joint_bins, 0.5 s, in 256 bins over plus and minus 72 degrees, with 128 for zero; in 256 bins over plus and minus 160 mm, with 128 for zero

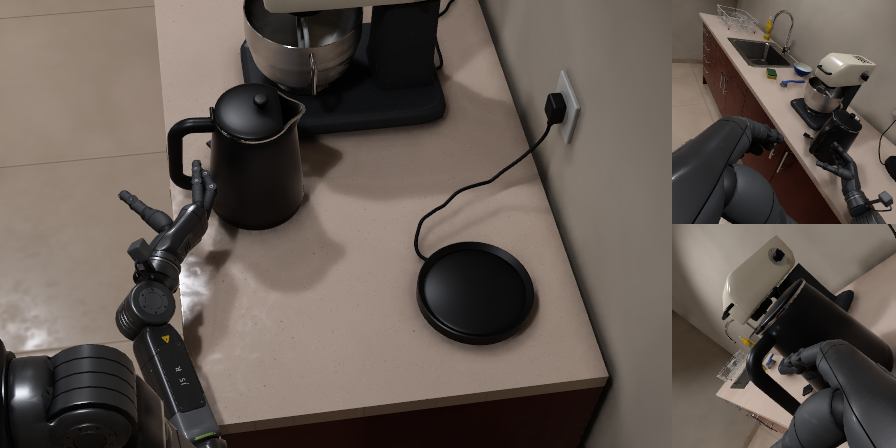R joints -8 22 -6 118 -47 -38 151, 494 -311 138, 95 31 -2, 31 -95 5, 96, tips 15 -12 123, 21 106 124, 4 106 125, -13 107 122, -28 104 102. L joints 65 33 -29 121 80 -81 78, 387 25 384, -21 -77 -60, -97 24 2, 96, tips 15 12 123, 21 -106 124, 4 -106 125, -13 -107 122, -28 -104 102. Torso joints 388. Camera -610 -364 1445, 60 -12 -79, -15 -99 3

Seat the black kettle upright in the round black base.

146 129 122 108 132 135 127 255 128 128 128 128 128 128 128 128 128 128 128 128 128 128 128 128 128 128 128 128 128 128 255 128 128 128 128 128 128 128 128 128 128 128 128 128 128 128 129
